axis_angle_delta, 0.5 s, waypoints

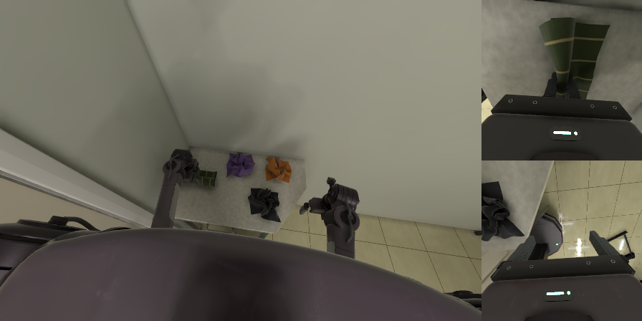R 346 -277 905, 0 0 -100, 0 -100 0, 110. L 456 306 830, 0 -2 -100, 100 0 0, 16. Base. Head 9 57. Camera 123 11 1598, 53 8 -84, 15 -99 0

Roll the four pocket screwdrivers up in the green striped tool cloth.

right position: 0.0 0.0 0.0; rotation: 0.34 -0.94 0.03 0.1
left position: 0.3 -0.3 1.1; rotation: -0.98 0.18 0.00 1.6; gripper: 0.8
base: 0.0 0.0 0.0
